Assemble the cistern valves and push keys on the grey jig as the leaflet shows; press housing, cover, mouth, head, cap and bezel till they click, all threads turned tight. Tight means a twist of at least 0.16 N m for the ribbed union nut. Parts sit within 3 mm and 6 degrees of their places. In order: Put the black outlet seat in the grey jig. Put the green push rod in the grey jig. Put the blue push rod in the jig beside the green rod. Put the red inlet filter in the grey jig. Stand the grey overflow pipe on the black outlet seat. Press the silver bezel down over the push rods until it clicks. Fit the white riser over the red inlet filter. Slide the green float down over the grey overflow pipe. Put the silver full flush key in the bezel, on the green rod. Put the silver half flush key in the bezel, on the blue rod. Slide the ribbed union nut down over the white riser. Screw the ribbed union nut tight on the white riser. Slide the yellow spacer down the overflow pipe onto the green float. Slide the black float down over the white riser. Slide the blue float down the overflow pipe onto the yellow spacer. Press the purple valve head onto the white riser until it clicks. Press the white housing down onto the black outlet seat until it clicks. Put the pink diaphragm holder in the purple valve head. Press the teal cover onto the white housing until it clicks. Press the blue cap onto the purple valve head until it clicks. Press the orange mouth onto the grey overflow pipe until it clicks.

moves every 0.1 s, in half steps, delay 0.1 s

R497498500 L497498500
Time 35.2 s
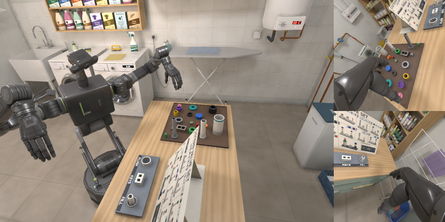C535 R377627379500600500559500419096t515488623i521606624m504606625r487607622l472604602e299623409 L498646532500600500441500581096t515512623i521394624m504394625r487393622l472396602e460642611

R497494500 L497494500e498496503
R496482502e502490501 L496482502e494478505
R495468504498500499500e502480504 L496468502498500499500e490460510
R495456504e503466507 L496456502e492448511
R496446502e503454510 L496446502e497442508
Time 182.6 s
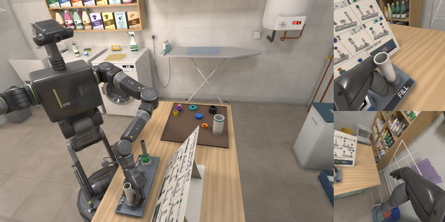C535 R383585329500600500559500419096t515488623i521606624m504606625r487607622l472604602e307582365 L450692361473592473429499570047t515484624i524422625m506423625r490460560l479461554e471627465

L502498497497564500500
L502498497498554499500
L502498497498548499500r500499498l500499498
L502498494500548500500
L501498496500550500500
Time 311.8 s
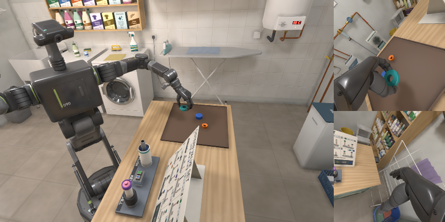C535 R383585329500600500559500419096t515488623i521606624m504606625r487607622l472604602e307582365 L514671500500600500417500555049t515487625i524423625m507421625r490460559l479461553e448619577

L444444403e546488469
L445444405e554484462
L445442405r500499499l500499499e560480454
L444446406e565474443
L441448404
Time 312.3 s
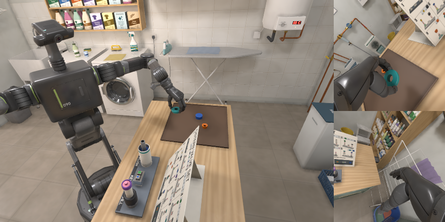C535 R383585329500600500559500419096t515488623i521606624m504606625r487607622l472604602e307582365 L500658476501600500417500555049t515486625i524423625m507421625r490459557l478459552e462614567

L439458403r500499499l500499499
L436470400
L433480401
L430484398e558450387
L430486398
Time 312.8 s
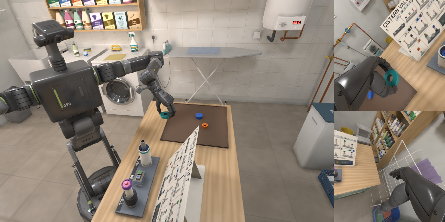C535 R383585329500600500559500419096t515488623i521606624m504606625r487607622l472604602e307582365 L485651452500600500417500555049t515486625i524423625m507421625r490458556l478458551e478604543

L432488400
L430494401
L430494401e518462365
L432496402e504466363
L435498409e495474373
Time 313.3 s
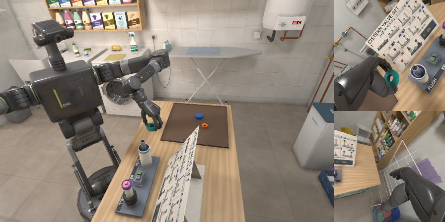C535 R383585329500600500559500419096t515488623i521606624m504606625r487607622l472604602e307582365 L468649426500600501417500555049t515486625i524423625m507421625r490458556l478458551e485593509

L446504427e488486396
L459508447
L478506472
hold
hold
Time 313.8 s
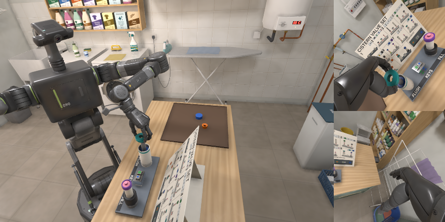C535 R383585328500600500559500419096t515488623i521606624m504606625r487607622l472604602e307582365 L459651414500600501417500555049t515486625i524423625m507421625r490458556l478458551e483592493

hold
hold
hold
hold
L501498506
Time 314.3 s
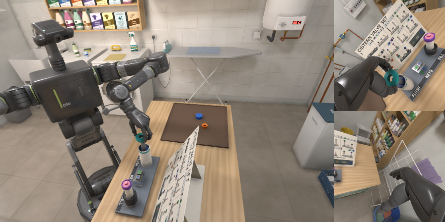C535 R383585329500600500559500419096t515488623i521606624m504606625r487607622l472604602e307582365 L460651414500600500417500555049t515486625i524423625m507421625r490458556l478458551e483592493

L501498506
hold
hold
hold
L498506499505500496500
L500516497509500494500
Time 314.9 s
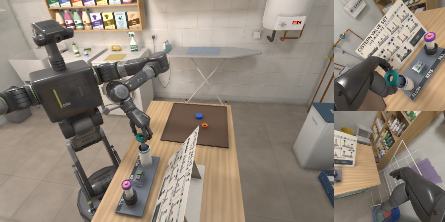C535 R383585329500600500559500419096t515488623i521606624m504606625r487607622l472604602e307582365 L460651414500600501417500555049t515486625i524423625m507421625r490458556l478458551e483592493

L501524498508500496500
L500528500
L499542502
L499556502
L499552504
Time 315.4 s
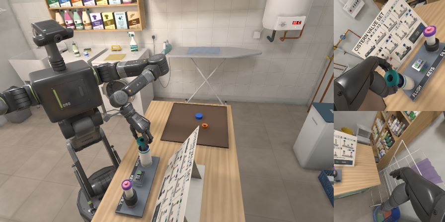C535 R383585329500600500559500419096t515488623i521606624m504606625r487607622l472604602e307582365 L460659414503600505417499555049t515486625i524423625m507421625r490458556l478458551e483596489

L500538503e499512492
L499526502e501510496
L499524502e501514496
L498524503e501516496
L499532504e501516496
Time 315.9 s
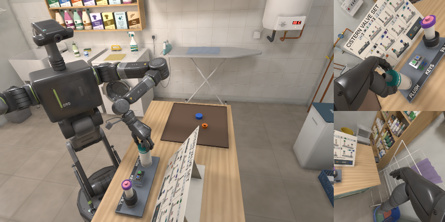C535 R383585329500600500559500419096t515488623i521606624m504606625r487607622l472604602e307582365 L460667414503600504417500555049t514487624i524423625m507421625r490458556l478458551e483599488

L499532504e499512494
hold
hold
hold
hold
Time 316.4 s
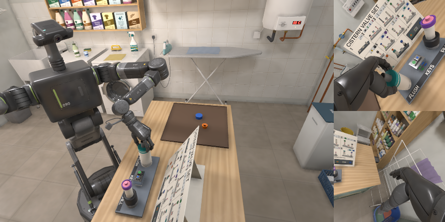C535 R383585329500600500559500419096t515488623i521606624m504606625r487607622l472604602e307582365 L460668413504600503417501555049t514487624i523424625m506422624r490458556l478458551e483599488

L499524504t502477496i499510498m500511498
L499518504t500499500i500500501m500501500
L499514504t500501500i500499500m500499500
L499508504t500501500i500498500m500499500
L499496504t500501500i500499500m500499500
L498484506t500502500i500498500m500498500
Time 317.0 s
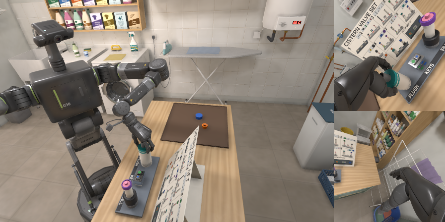C535 R383586328500600500559500419096t515488623i521606624m504606625r487607622l472604602e307582365 L460669413503600505417499555055t514490624i523421625m506420625r490458556l478458551e483599488

L503472510t501507500i500492500m500491501r500500503l501502503
L513464519500498500500i500491500m500488501r500501504l500501503
L536472543500496500500t501503500m500492500r500503505l501502506
L557484568500496500500i500498500m500499500r500501505l500501504
L573494584498496499500t500498500m500504500r500500504l500500503e512504614
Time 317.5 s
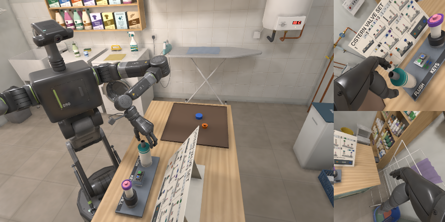C535 R383585328500600500559500419096t515488623i521606624m504606625r487607622l472604602e307582365 L467663421503600505416500554070t515496624i524412626m507409625r490460562l478460556e485598499

L572498588497496500500r500499503l500500502
L572500588499496502500r500500502
L572502588500494500500r500500502
L573500584500494500500l501500501
L572502585500494500500
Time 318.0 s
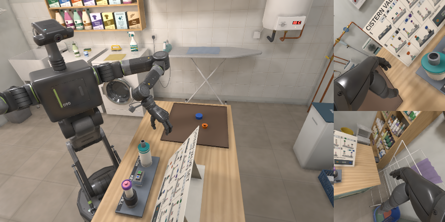C535 R383585329500600500559500419096t515488623i521606624m504606625r487607622l472604602e307582365 L485664443502600504414500550067t515494624i524412626m506412626r490460566l478460558e483602530

L573502587497494500500
L571502587497492500500l500501501
L572506585497490500500
L572510585500488500500
L570516584500490500500e455522564
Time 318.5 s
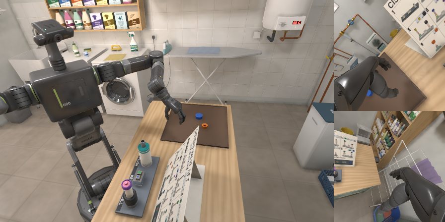C535 R383585329500600500559500419096t515488623i521606624m504606625r487607622l472604602e307582365 L504665465501600503410500544067t515494624i524412626m506412626r490459566l479461560e473608553

L568520583497492500500e457522557
L570524582497494500500e458526549
L571524583498494499500e465516542
L570526582500494500500e470512532
L568526583500494500500e474512526
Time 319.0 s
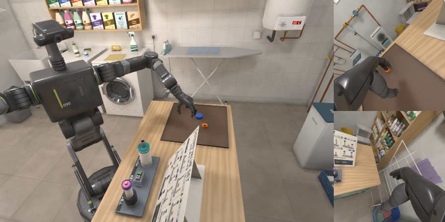C535 R383585329500600500559500419096t515488623i521606624m504606625r487607622l472604602e307582365 L522672486500600501408499539067t515494624i524412626m506412626r490459566l479461560e464613565

L568526580
L567530582500496500500
L565532578498496499500
L559532572498494499500
L547532555
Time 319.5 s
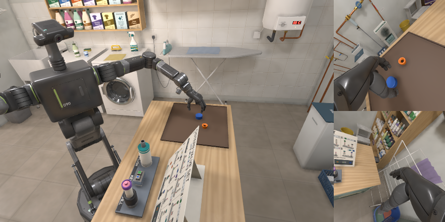C535 R383585329500600500559500419096t515488623i521606624m504606625r487607622l472604602e307582365 L538680506499600500406499535067t515494624i524412626m506412626r490459566l479461560e461614568

L532530538501496498500
L516518519
hold
L498498499
hold
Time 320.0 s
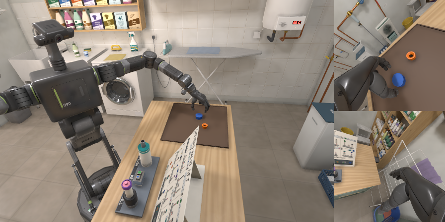C535 R383585329500600500559500419096t515488623i521606624m504606625r487607622l472604602e307582365 L543684511500600500406500533067t515494624i524412626m506412626r490459566l479461560e462613567

hold
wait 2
L498498496
L496498495
hold
hold
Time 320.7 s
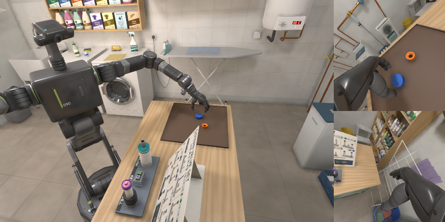C535 R383585329500600500559500419096t515488623i521606624m504606625r487607622l472604602e307582365 L543684510500600500406500533067t515494624i524412626m506412626r490459566l479461560e462613567

hold
L499510502t500496500i500504500m500504500
L499526502t501489500m500505499r500500499l500500499
L499538502t500498500i500501500m500502500r500501500l500499500
L498540499t500493500i500503500m500504500
L498536499t500503500i500501500m500500501r500500501
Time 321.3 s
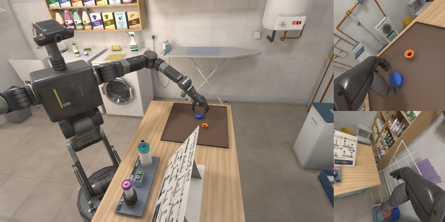C535 R383585329500600500559500419096t515488623i521606624m504606625r487607622l472604602e307582365 L543690511500600501406500533058t515488624i524415626m506416625r490460566l479461559e464612565

L498528499t500502500
L497514500m500498500
Ll500501500
hold
hold
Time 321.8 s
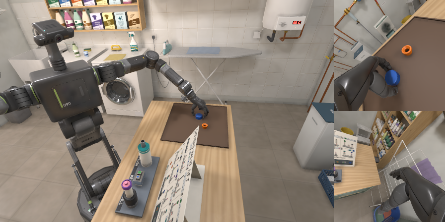C535 R383585329500600500559500419096t515488623i521606624m504606625r487607622l472604602e307582365 L543696511500600501406500533059t515490624i524417626m506416626r490460566l478461560e465612563

hold
Lt500497500i500503500m500503500
Lt500495500i500505500m500505500
Lt500495500m500505500
Lt500495500i500505500m500505500
Lt500496500i500505500m500505500
Lt500496500i500505500m500506500
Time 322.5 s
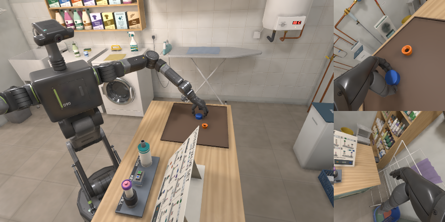C535 R383585329500600500559500419096t515488623i521606624m504606625r487607622l472604602e307582365 L543695511500600501406500533047t515484624i524423626m506422626r490460566l478461560e465612563

Lt500501500i500501500m500505500
L498494499m500506500
L496478492t501485498i499508499m500506498r500500498l501499499
L487460481t502468492i499515496m499512495r500500497l501500497
L469452454500502500500t504457485i498520494m499517492l501500497
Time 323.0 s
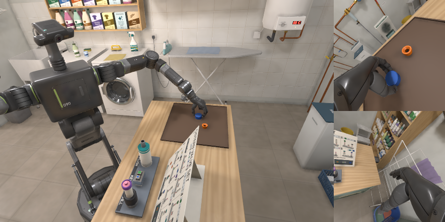C535 R384585329500600500559500419096t515488623i521606624m504606625r487607622l472604602e307582365 L543693510500600500406500533041t515483624i523426625m506427626r490460565l479461559e464612564

L451452428t504459486m499518493r500500497l501500497
L442456409500502500500t504459485i498522494m500519493r500500497l501500497
L441458404500502500500
L441460404r500500497l500500498
L440462405499502502500
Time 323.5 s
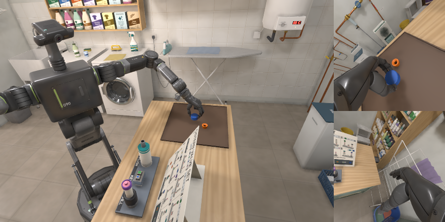C535 R383585329500600500559500419096t515488623i521606624m504606625r487607622l472604602e307582365 L530682491500600500406500535039t515481624i524426625m507427625r491460561l480461555e466611562

L439462407499504502500r499500497l500499498
L437462406
L438460404
L440462405500502500500r500499499l500499499
L440460405500504500500
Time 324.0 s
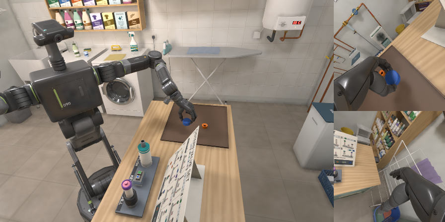C535 R383585329500600500559500419096t515488623i521606624m504606625r487607622l472604602e307582365 L516673467500600500407500536039t515481624i524426625m507427625r490460558l479460552e475608550

L440460408
Re500502500 L440456408500504500500r500499499l500499499e535474420
L442454409500504500500
L440450408500506500500
L439452410500506500500r500499499
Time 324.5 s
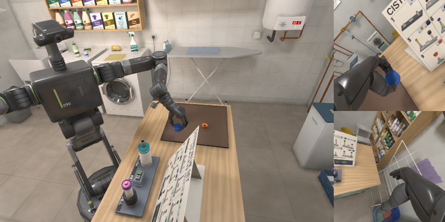C535 R383585329500600500559500419096t515488623i521606624m504606625r487607622l472604602e307582365 L501663444500600500408500539039t515481624i524426625m507427625r490459557l478458551e483602530

L440456408500506500500
L439462407e510470397
L437470406500504500500e502466394
L436476403500504500500
L435484405500504500500
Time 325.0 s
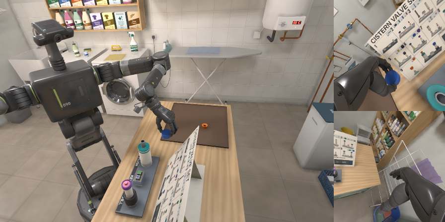C535 R383585329500600500559500419096t515488623i521606624m504606625r487607622l472604602e307583365 L486654420500600500410500543039t515481624i524426625m507427625r490458556l478458551e485595504

L436484403
L436488403498504499500e473488390
L436490403e465486391
L436492403
L438492404499502502500
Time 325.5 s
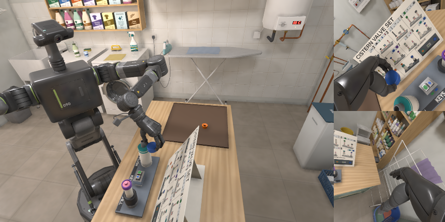C535 R383585329500600500559500419096t515488623i521606624m504606625r487607622l472604602e307582365 L471651395500600500411500546039t515481624i524426625m507427625r490458556l478458551e478592476

L438494404
L438494404497504500500e438502401
L437498406e433506408
L442498412498502499500e432508420
L454504430500502500500e440512435
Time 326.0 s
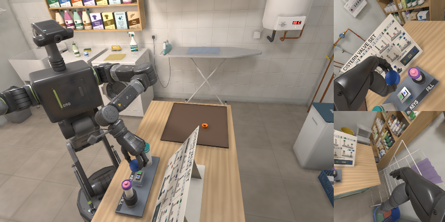C535 R383586328500600500559500419096t515488623i521606624m504606625r487607622l472604602e307583365 L455651370500600500412500547039t515481624i524426625m507427625r490458556l478458551e463594453

L467508450498502499500
L483508476498502499500
Lt505459485i497522494m499519494r499499500
hold
hold
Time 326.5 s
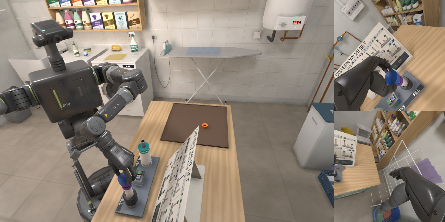C535 R383586328500600500559500419096t515488623i521606624m504606625r487607622l472604602e307582365 L449652360500600500413500548039t515481624i524426625m506427625r490457556l478458551e457595447

hold
hold
hold
L501496506
L503496507
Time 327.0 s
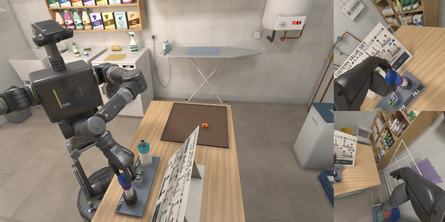C535 R383585328500600500559500419096t515488623i521606624m504606625r487607622l472604602e307582365 L449652360500600500413500549039t516481624i524426625m506427625r490457556l478458551e457595447

hold
hold
L500498503
hold
L500502503499500502500
L502510504495500504500
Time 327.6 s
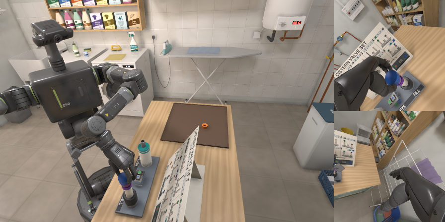C535 R383585328500600500559500419096t515488623i521606624m504606625r487607622l472604602e307582365 L450652361500600500413500548039t516481624i524426625m506427625r490457556l478458551e457595447

L504518505492500504500
L503522507
L501524506
L500524503
L500522503
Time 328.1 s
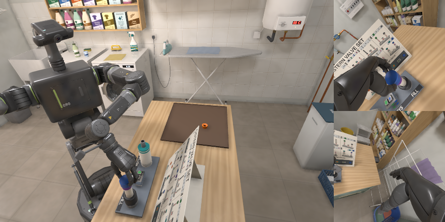C535 R383585328500600500559500419096t515488623i521606624m504606625r487607622l472604602e307582365 L450658361498600497413500549039t516481624i524426625m506427625r490457556l478458551e459599449

L499522502
L499522504
L499528504
L502532504
Lt504460485m499520492
